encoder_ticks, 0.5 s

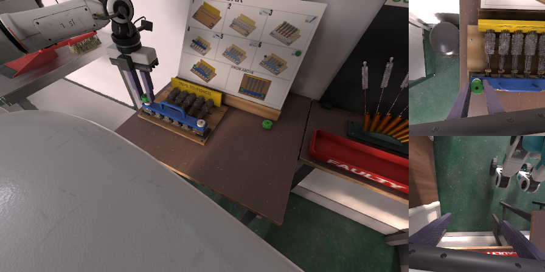R joints 118 76 -87 120 -68 112 -132, 330 -345 224, 0 0 -100, 0 100 0, 128. L joints 64 87 -60 102 -90 94 34, 379 495 75, 0 0 -100, 33 -94 0, 30. Torso joints 253. Base. Head 38 52. Camera 130 46 456, 49 38 -78, 62 -79 0
3386,2913,1061,3409,1272,3325,548,128,2780,3039,1361,3205,1019,3121,2432,30,253,0,0,2048,2480,2636

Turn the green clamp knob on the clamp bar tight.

3386,2913,1061,3409,1273,3325,549,128,2759,3037,1384,3198,1024,3123,1711,21,253,0,0,2048,2480,2636
